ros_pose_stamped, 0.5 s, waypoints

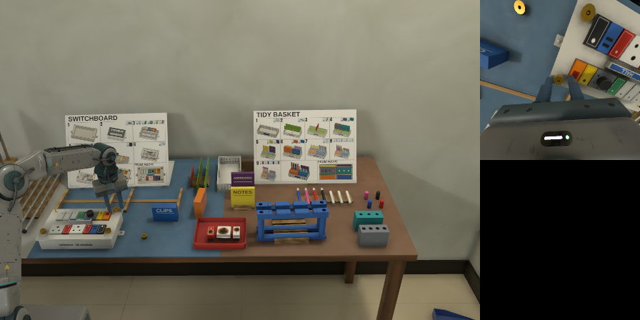R 176 556 74, 0 0 -100, -87 -49 0, 32. Base. Camera 727 -670 1064, -6 84 -54, 100 6 -2
pose: {position: {x: 0.1761, y: 0.5564, z: 0.0737}, orientation: {x: -0.862, y: 0.507, z: -0.002, w: 0.000}}
gripper: {position: 0.0316}
base: {forward: 0.0000, left: 0.0000, turn_left: 0.000}

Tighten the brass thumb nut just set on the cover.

pose: {position: {x: 0.1773, y: 0.5559, z: 0.0751}, orientation: {x: -0.996, y: -0.088, z: -0.006, w: 0.000}}
base: {forward: -0.0001, left: 0.0000, turn_left: 0.001}
